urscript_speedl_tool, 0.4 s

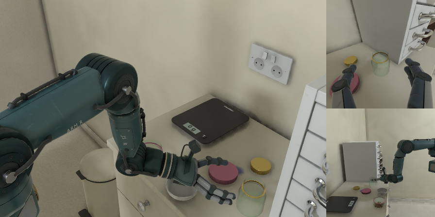R 148 585 557, 96 26 -5, -5 -1 -100, 100, tips 0 -58 122, 10 56 123, -10 57 123. Camera 681, 0 57 82, 100 0 0

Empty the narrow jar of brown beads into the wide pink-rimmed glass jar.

speedl(in_tool([0.039, 0.003, -0.067, 0.00, 0.00, 0.00]), a=5)
rq_move(14)
set_thumb([0.000, 0.000, 0.000])
set_index([0.000, 0.000, 0.000])
set_middle([0.000, 0.000, 0.000])
